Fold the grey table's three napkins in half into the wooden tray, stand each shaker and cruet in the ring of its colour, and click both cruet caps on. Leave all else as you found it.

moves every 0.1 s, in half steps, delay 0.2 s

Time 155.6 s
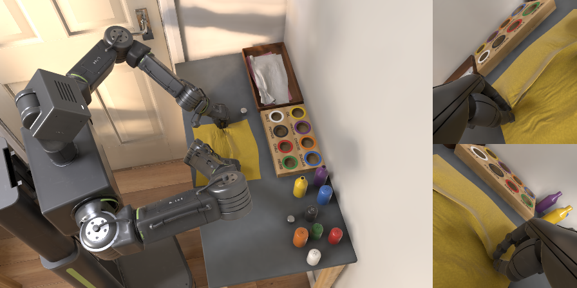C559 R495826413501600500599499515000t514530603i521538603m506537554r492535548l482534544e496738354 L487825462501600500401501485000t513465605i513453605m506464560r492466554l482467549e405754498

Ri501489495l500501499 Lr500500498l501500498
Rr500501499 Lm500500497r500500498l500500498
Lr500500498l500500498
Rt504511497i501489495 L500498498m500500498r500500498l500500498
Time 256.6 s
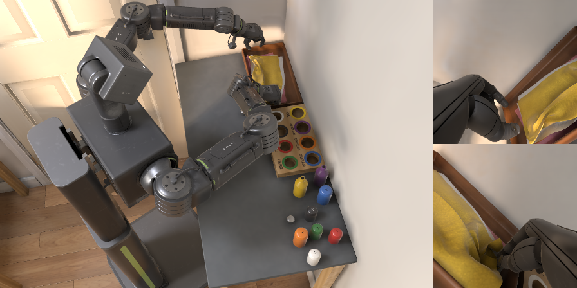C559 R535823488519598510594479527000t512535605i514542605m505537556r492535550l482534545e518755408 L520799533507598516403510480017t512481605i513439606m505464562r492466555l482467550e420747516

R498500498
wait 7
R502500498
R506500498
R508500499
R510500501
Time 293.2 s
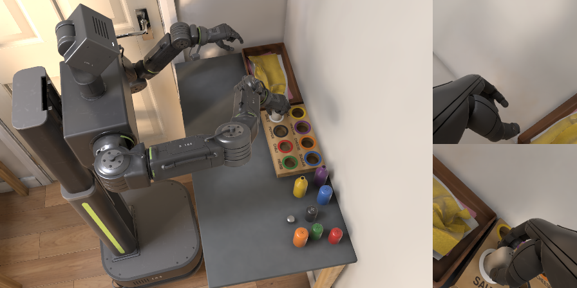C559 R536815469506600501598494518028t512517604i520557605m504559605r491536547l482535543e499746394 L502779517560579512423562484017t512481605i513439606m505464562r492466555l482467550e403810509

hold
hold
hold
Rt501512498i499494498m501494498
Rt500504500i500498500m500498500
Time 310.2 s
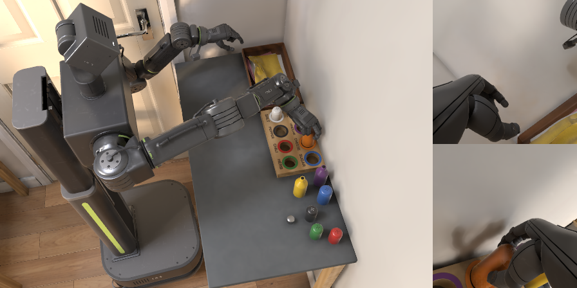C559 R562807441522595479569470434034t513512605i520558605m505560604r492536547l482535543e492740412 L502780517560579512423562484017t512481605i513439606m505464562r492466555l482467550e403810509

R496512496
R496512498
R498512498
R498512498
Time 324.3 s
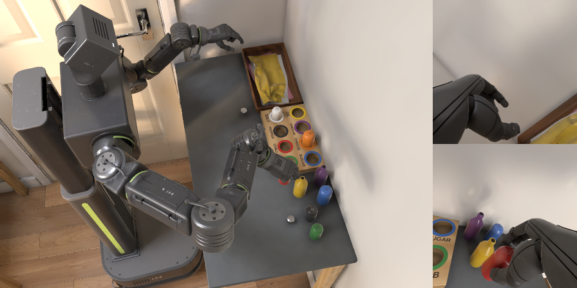C559 R537793399512598512593493465028t512517604i520557605m505559605r492536547l482535543e488728333 L502779516560579513423562484017t512481605i513439606m505464562r492466555l482467550e403811509

R502526604502476500500e538514583
R513528595502478500500e532516579
R519530584502482500500
R524530574502486500500
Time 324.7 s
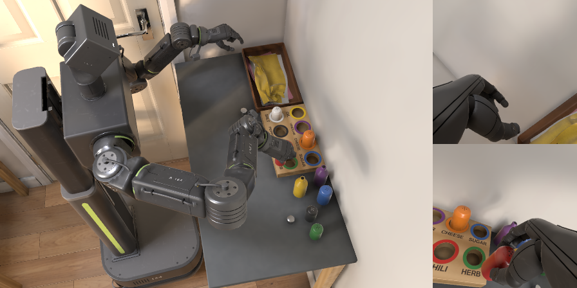C559 R535797418510599514598493481028t512517604i520557605m505559605r492536547l482535543e495728346 L502779516560579513423562484017t512481605i513439606m505464562r492466555l482467550e403811509

R523530566
R520526558500494498500
R514524547
R509522537
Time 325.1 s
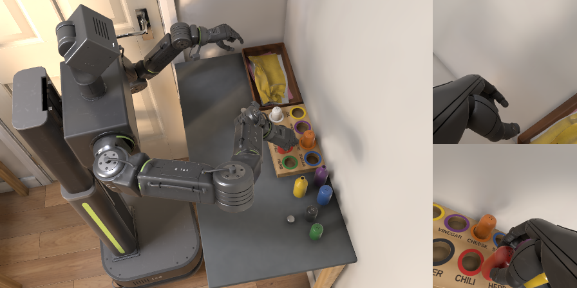C559 R539802431508599515599494489028t512517604i520557605m505559605r492536547l482535543e499732357 L502779516560579513423562484017t512481605i513439606m505464562r492466555l482467550e403811509

R504516522
hold
Rt502515496
R500498500
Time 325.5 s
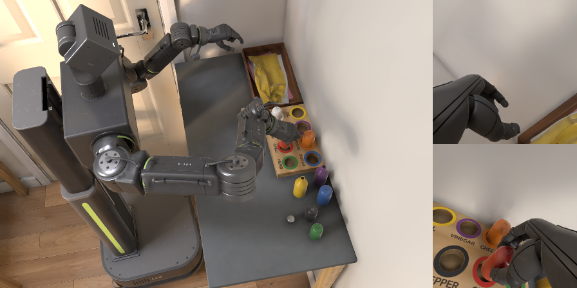C559 R541806438508599515599493491028t512517604i520556605m505559605r492536547l482535543e500735364 L502779516560579512423562484017t512481605i513439606m505464562r492466555l482467550e403811509

hold
hold
R498500498
R500502496500500502500
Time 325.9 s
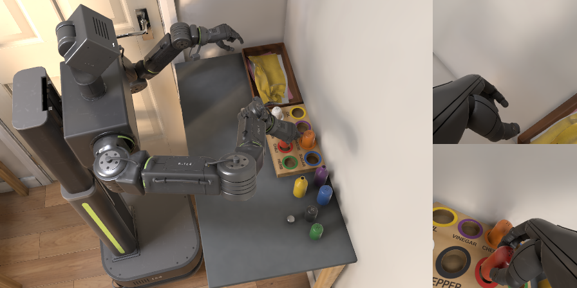C559 R541807438509598515599493491028t513517604i520556605m505559605r492536547l482535543e500735365 L502779516560579512423562484017t512481605i513439606m505464562r492466555l482467550e403811509

R502504496
R504504494
R502506496
R502508496
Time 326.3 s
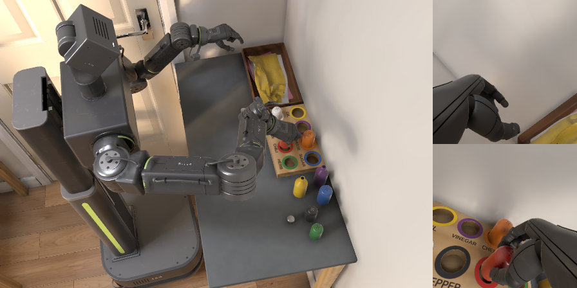C559 R542807438508599515599494491028t513517604i520556605m505559605r492536547l482535543e500736365 L502779516560579512423562484017t512481605i513439606m505464562r492466555l482467550e403811509

R500510498e501504508
R498512498e501504508
R498512498
R498512500
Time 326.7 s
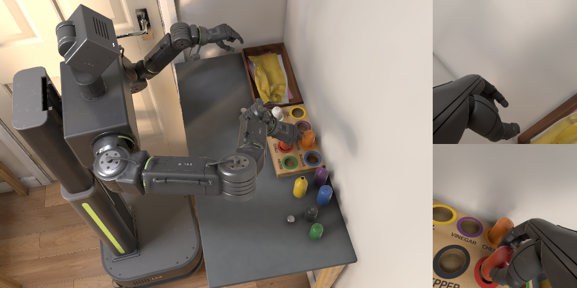C559 R542809438508599515599494491028t513517604i520556605m505559605r492536547l482535543e501736365 L502779516560579512423562484017t512481605i513439606m505464562r492466555l482467550e403811509

R498512500
R498514500
R498514498
R498512498
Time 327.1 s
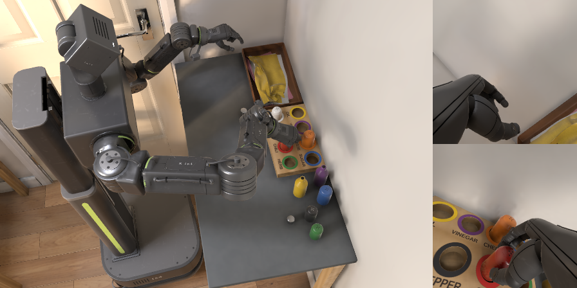C559 R542811438508599515599494491028t513517604i520556605m505559605r492536547l482535543e501737366 L502779516560579512423562484017t512481605i513439606m505464562r492466555l482467550e403811509

R498512498
R498512500
R498512500
R498512500
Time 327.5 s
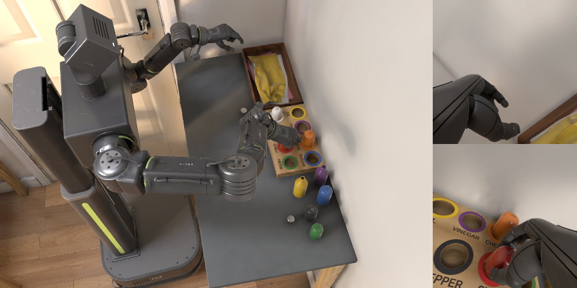C559 R542814438508599515599494491028t513517604i520556605m505559605r492536547l482535543e501739366 L502779516560579512423562484017t512481605i513439606m505464562r492466555l482467550e403811509

R498510498
hold
R498498498
hold
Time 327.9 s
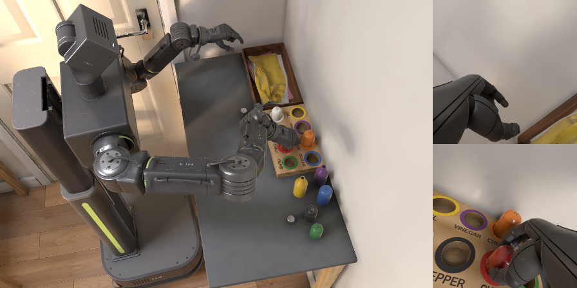C559 R542815438508599515599494491028t513517604i520556605m505559605r492536547l482535543e501740366 L502779516560579512423562484017t512481605i513439606m505464562r492466555l482467550e403810509

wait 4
Rt500510498i499496499m500495498
Rt500502500i500499500m500499500
Rt500499500i500501500m500501500
Rt500499500i500501500m500501500
Rt500498500i500502500m500502500
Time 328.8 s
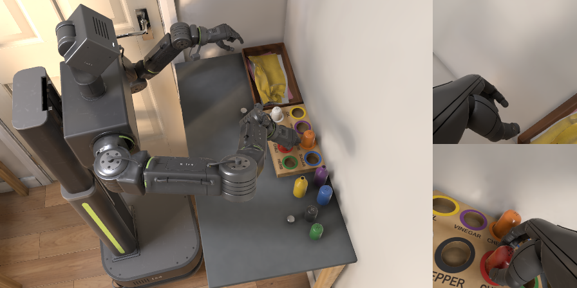C559 R542815438508599515599494491031t513516604i520558605m505560605r492536547l482535543e501740366 L502779516560579512423562484017t512481605i513439606m505464562r492466555l482467550e403811509

Rt500498500i500503500m500502500
Rt500493500i500509500m500508500r500500501l500500501
Ri500510500m500508500r500497503l500500503
Rt500496500r500498505l500499503
Rr500499503l501498505
Rr500500502l500499503
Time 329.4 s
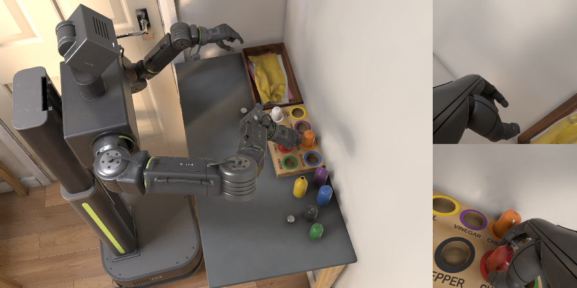C559 R542815438508599515599494491043t513510604i520566605m506567605r492535548l482535544e501740366 L502779516560579512423562484017t512481605i513439606m505464562r492466555l482467550e403811509

Rr500501503
Rl500500501
Rr500501503
Rr500500502
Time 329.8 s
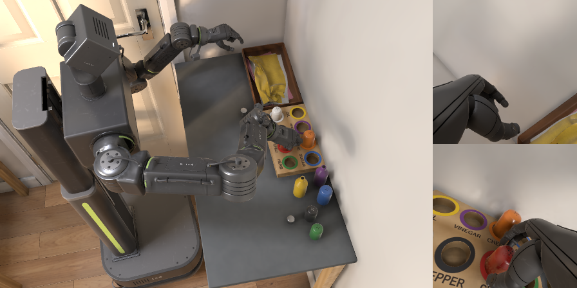C559 R542815438508599515599494491048t513509604i520569605m506569605r492534552l482534548e501740366 L502779516560579512423562484017t512481605i513439606m505464562r492466555l482467550e403811509

Rl500500501
Rr500499501
hold
Rl501499501
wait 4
R498500498
R498500496
hold
hold
